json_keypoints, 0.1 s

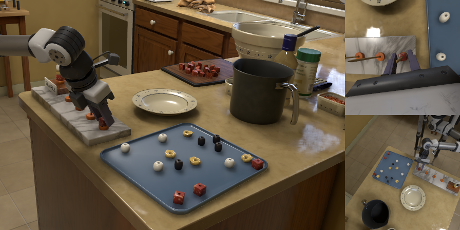R 658 12 48, 46 4 -89, 8 -100 0, 29. Camera 142 -720 466, 66 63 -41, 71 -70 7
{"arm": {"points": [602.3, 7.8, 154.2, 656.0, 36.9, 48.1, 659.9, -12.4, 48.0]}}

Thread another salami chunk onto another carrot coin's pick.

{"arm": {"points": [600.3, 8.1, 161.2, 654.0, 37.2, 55.1, 657.9, -12.1, 55.0]}}
